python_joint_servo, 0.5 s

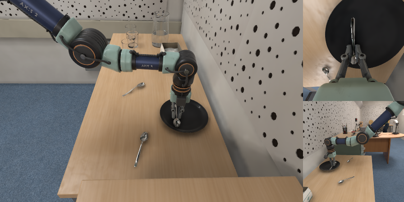R joints 6 39 51 0 -90 -91, 552 -55 754, 0 0 -100, 100 -8 0, 10. Torso joints 235. Base. Camera 424 -544 1274, 4 74 -67, 100 -3 2
arm.servo_j([0.099, 0.680, 0.890, -0.001, -1.571, -1.590])
arm.gripper.move(0.010)
torso.move(0.235)
base.move(0.000, 0.000, 0.000)

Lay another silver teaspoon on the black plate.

arm.servo_j([0.101, 0.671, 0.957, -0.001, -1.629, -1.592])
arm.gripper.move(0.016)
